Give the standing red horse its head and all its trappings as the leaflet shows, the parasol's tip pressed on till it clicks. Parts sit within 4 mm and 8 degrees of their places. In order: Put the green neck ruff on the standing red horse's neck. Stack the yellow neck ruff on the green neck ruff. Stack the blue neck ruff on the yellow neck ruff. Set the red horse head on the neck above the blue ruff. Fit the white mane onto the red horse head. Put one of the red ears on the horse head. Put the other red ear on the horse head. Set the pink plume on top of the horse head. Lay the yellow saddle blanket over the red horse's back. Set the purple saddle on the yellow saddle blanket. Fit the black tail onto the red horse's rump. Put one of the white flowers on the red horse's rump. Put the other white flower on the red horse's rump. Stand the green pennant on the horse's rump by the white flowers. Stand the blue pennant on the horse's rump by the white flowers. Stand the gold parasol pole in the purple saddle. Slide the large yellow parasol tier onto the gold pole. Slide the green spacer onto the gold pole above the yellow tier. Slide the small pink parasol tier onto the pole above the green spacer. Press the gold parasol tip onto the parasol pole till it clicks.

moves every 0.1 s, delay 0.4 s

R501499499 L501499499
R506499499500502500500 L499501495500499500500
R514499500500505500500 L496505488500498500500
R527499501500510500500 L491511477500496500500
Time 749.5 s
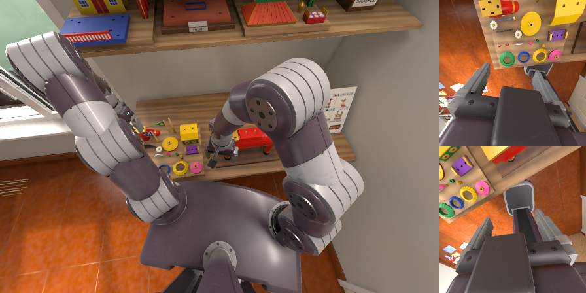C563 R502664320500600499598499482094e524546292 L401659354500600499598499482094e428550316

R539499502500515500500 L485517467500494500500
R546498503501518500500 L481522460500492501500
R548498503501519500500 L480524457500492501500
R549498503500519499500 L479525455500492501500
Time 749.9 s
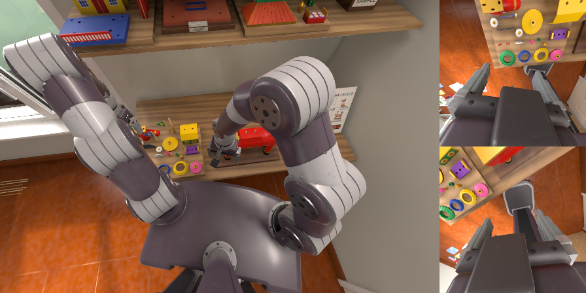C563 R506664320500600499597500477094e525546292 L400661351501600499599499484094e428551315

R549499503500519499500 L479525455500491501500
R549498503500519499500 L479524455500491501500
R550498500500519499500 L479525454500492501500
R550498498500519499500 L479525455500492501500
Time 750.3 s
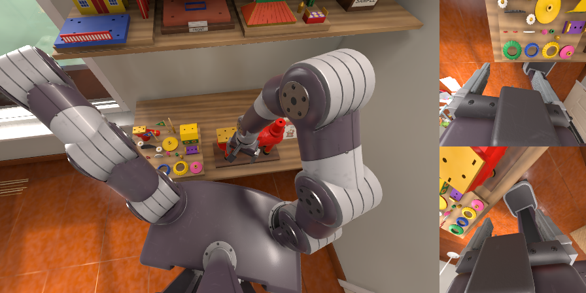C563 R525664322499600499588500452094e535543293 L391671334501600499600499495094e419553311

R550499496501519499500 L479525455500491501500
R549499494500519498500 L479524455499491501500
R549498492500520498500 L479525454499491501500
R549498491500519499500 L478525455500492501500
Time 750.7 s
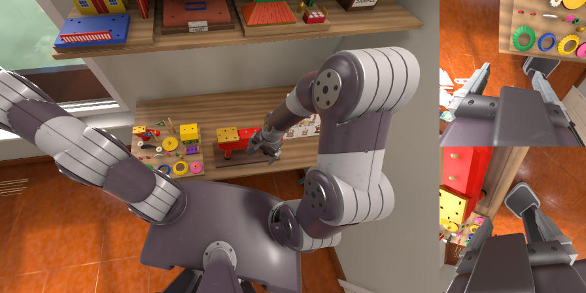C563 R546663323499600499571500430094e547542294 L382682315501600500600499508094e407559303

R548499488500519499500 L478524455500492501500
R548499484500519499500 L479525456499491501500
R546498481500519499500 L482527460499492501500
R545498478500519499500 L486525470499494501500
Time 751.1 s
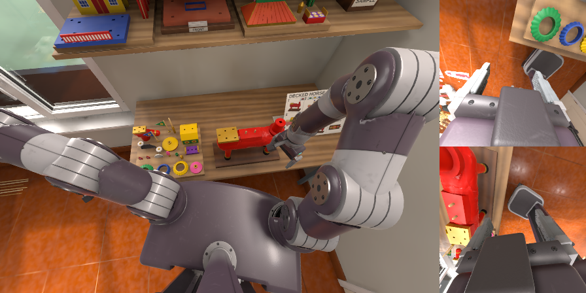C563 R566663320499600500548500413094e559542292 L373693297501600500598499521094e396569292

R543499476499519498500 L492521483
R543499473499519498500 L497513494
R543499470499519499500 L500505499
R539500470499518499500
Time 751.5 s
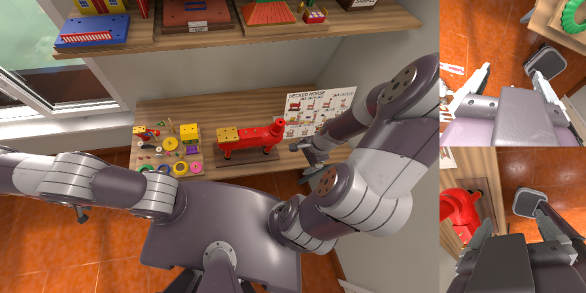C563 R585662313499600501522501402094e569541289 L365705280501600501595499532094e387580280

R532503472499518499500 L501499500
R521508480500513499500
R511513489500506499500
R505512496499502499500
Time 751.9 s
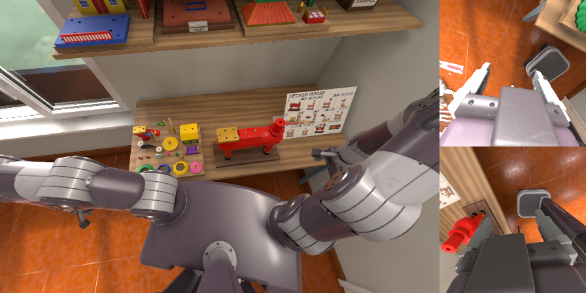C563 R602662302499600501494501400094e579542282 L363710277500600500594500533094e385586277

hold
hold
hold
hold
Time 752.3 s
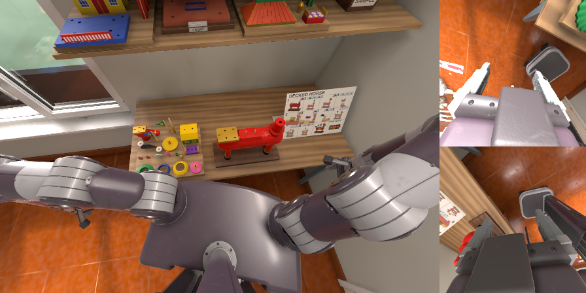C563 R609666295500600501479501402094e585544279 L363710278500600500594500533094e385586277

hold
R502500500
L501498500
R502500500
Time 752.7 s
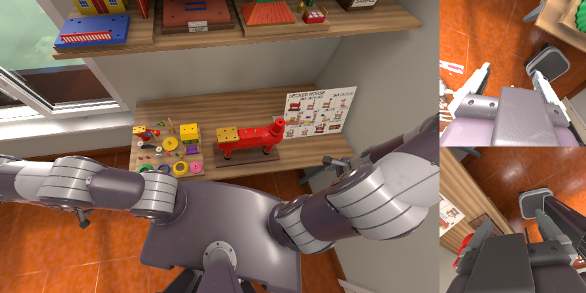C563 R609666294500600500479500402094e586545279 L363710278500600500594500533094e385586277

L501499499
hold
hold
B501500499
B505498490
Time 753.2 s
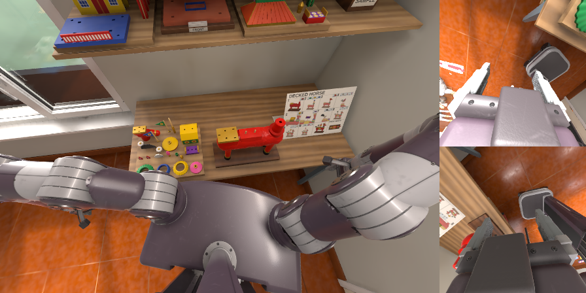C563 R609666294500600500479500402094e587545279 L363710278500600500594500533094e385586277

B513495475
B523491459
B530488445
B535485436
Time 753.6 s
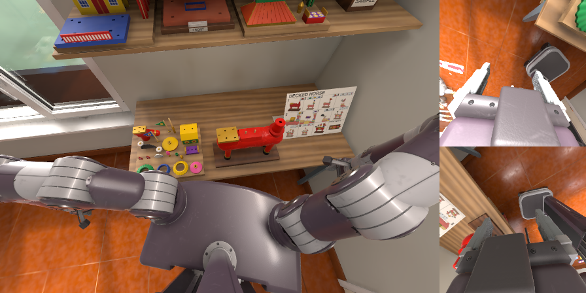C563 R609666295500600500479500402094e587545279 L363710277500600500594500533094e385586277

B537484431
B537484431
B534486437
B529488446
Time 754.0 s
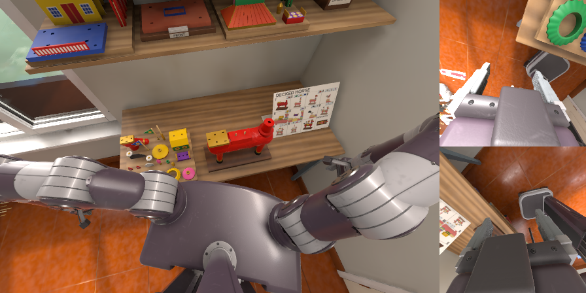C563 R610666295501600500479500402094e588545281 L364710278500600500594500533094e386586278

B522491459
B513494475
hold
hold
